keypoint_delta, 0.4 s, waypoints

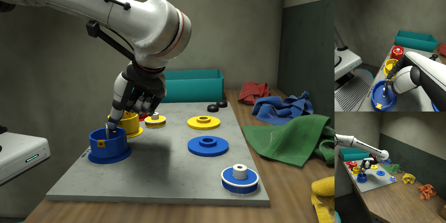R -141 215 611, -50 87 5, 12 1 99, 0, tips 22 52 176, 23 79 178, 9 64 92, -14 60 81, -31 59 74. Base. Camera 1095, -2 30 95, 100 5 0

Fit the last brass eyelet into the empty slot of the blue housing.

R500506499t502507498i501494498m500500500r500500499l501499501 B500500500
